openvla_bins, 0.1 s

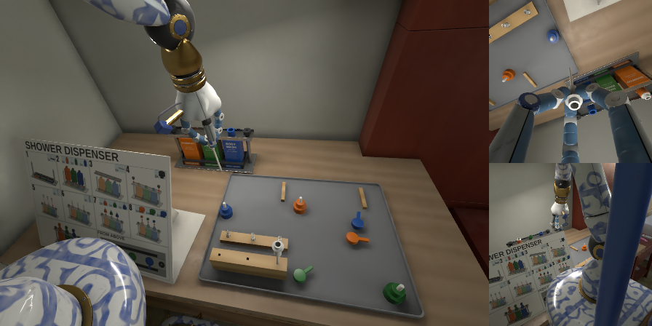R -80 -54 522, 12 61 78, -42 -68 60, 9, tips 0 -9 146, 13 8 146, -11 6 146. Base. Camera 538, -9 -73 -68

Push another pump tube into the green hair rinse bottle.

120 111 141 132 128 127 0 128 128 128 128 128 128 128 128 128 128 128 128
